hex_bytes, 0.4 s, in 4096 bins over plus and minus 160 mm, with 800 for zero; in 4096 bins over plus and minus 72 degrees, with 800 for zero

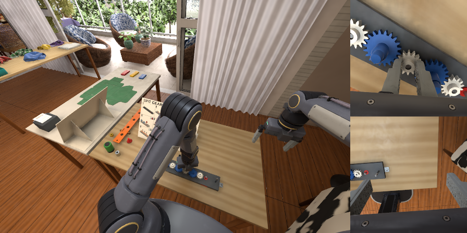R 400 477 313, 0 100 0, 94 0 -35, 110. L 65 773 330, -1 100 0, 100 1 10, 20. Base. Camera 1598, 0 71 71, 100 0 0

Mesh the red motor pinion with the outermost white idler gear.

80080080080080080000080A7FF789800800800B87800800800
